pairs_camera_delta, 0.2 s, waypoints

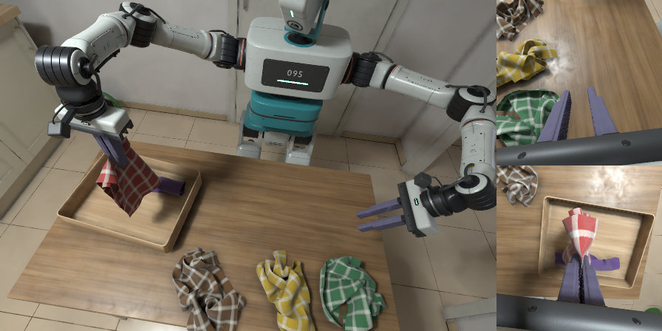R -318 -11 624, -6 59 81, -97 -23 10, 4. L 320 156 704, -61 39 69, 16 -79 60, 29. Base. Camera 800, 6 -59 -80

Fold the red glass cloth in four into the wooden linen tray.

R: position x=-64 y=-3 z=+0 rotation rx=+0.0 ry=-0.2 rz=+0.2 grip=-3 | L: position x=-1 y=+0 z=+0 | base forward=+0 left=+0 turn_left=+0.0
